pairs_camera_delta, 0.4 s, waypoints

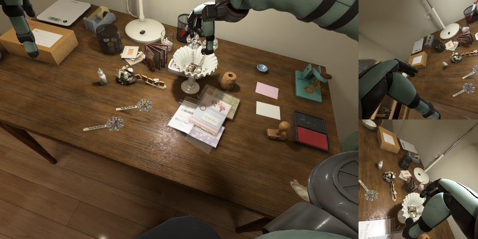R 42 -177 454, -16 58 80, -41 -78 48, 33, tips 13 7 94, 13 69 93, 5 36 63. L -211 -127 267, -9 56 83, 45 76 -47, 81, tips 13 10 103, 18 -89 104, 3 -90 105. Camera 550, 9 -56 -83

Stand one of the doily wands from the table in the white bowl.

R: position x=-113 y=+48 z=+85 rotation rx=-4.0 ry=-4.8 rz=+9.9 grip=-16 thumb thumb_x=+1 thumb_y=+12 thumb_z=-4 index index_x=+1 index_y=-11 index_z=-1 middle middle_x=+0 middle_y=+0 middle_z=+0 | L: position x=+0 y=+0 z=-1 rotation rx=+0.1 ry=+0.0 rz=+0.0
